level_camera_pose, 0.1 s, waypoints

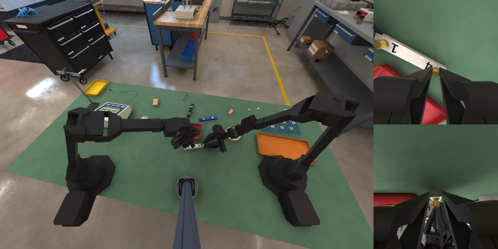R 101 641 312, -82 57 -12, 15 1 -99, 19. L -4 627 296, -1 100 0, -82 0 -57, 11. Head 0 55. Camera 1508, 0 82 57, 100 0 0
R525660328418557488515501401019 L499657324499600500418500443011 E500500

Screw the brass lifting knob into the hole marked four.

R525660328419557488515501401010 L499657324499600500400499506001 E498499
